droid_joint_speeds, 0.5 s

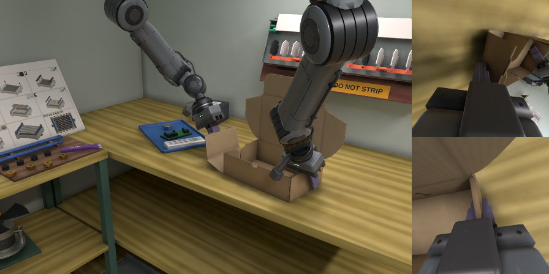R joints 4 17 -75 63 23 -29 48, 307 -72 24, 52 13 -84, 23 -97 -1, 13. L joints -21 11 12 68 -57 -28 45, 204 235 49, 14 -54 -83, 20 -81 55, 0. Torso joints 745. Base. Camera -419 -751 512, 47 81 -35, 87 -50 0

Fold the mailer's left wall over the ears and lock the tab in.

[0.00, 0.00, 0.00, 0.00, 0.00, 0.00, 0.00, 0.91, -0.13, -0.13, -0.04, 0.44, -0.03, -0.21, 0.23, 0.57, 0.000, 0.000, 0.000, 0.000]
